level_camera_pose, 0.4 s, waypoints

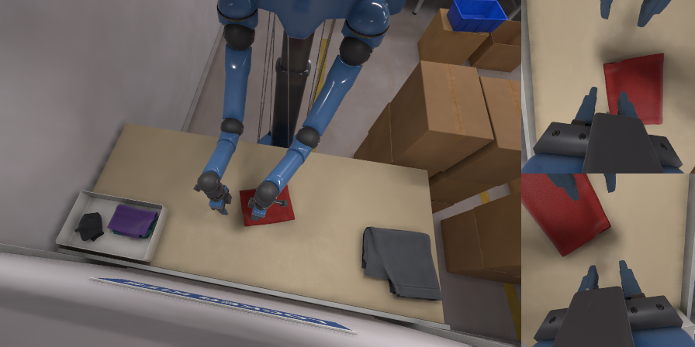R -146 1028 309, 15 98 -12, -18 -9 -98, 40. L -16 1028 285, -19 98 -5, 18 9 98, 40. Base. Camera 1186, 0 91 42, 100 0 0
R464757327515598488482491402040 L496757321481598495518509598040 B500500500

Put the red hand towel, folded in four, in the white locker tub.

R469759332514598487467492406045 L500759321481598499533508594046 B500499500
